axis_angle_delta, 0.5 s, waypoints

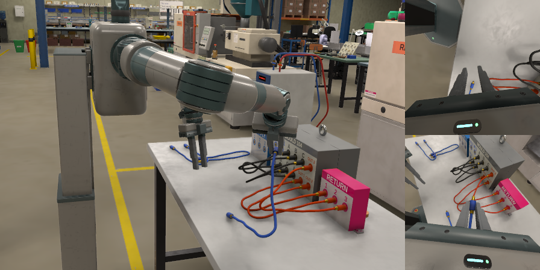R 507 -324 1130, 36 55 -76, 83 -55 0, 17. L 336 -51 990, 10 -20 -97, 90 43 0, 32. Base. Camera -99 -1466 1544, 29 92 -28, 96 -29 3

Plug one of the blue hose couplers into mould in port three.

right position: 2.9 8.5 10.1; rotation: 0.49 -0.40 -0.77 12.5; gripper: 0.0
left position: 0.0 -0.5 -0.3; rotation: -0.10 0.70 0.71 0.5
base: 0.0 0.0 0.0
